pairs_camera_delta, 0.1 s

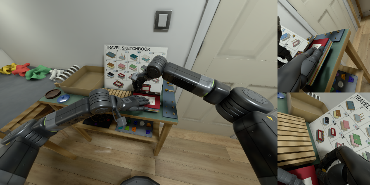R -6 -19 571, -4 73 69, -59 -57 57, 3, tips 25 41 122, 23 56 125, 6 61 125, -10 43 56, -22 42 51. L -24 115 497, 10 67 74, -77 52 -36, 30, tips 56 -104 75, 27 -143 97, 5 -154 102, -18 -145 98, -40 -123 85. Base. Head 4 33. Camera 1255, -1 -73 -68

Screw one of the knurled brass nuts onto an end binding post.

R: position x=+4 y=-1 z=+2 rotation rx=+0.2 ry=-3.3 rz=-3.5 grip=+10 thumb thumb_x=-11 thumb_y=-8 thumb_z=+2 index index_x=+0 index_y=+1 index_z=+0 middle middle_x=+0 middle_y=+1 middle_z=+0 ring ring_x=+0 ring_y=+0 ring_z=+0 little little_x=+0 little_y=+0 little_z=+0 | L: position x=-3 y=+9 z=+6 rotation rx=-2.8 ry=-2.0 rz=+1.8 grip=-15 thumb thumb_x=+0 thumb_y=+0 thumb_z=+0 index index_x=+0 index_y=+0 index_z=+0 middle middle_x=-1 middle_y=+22 middle_z=+18 ring ring_x=+0 ring_y=+1 ring_z=+1 little little_x=+0 little_y=+1 little_z=+1 | base forward=+0 left=+0 turn_left=+0.0
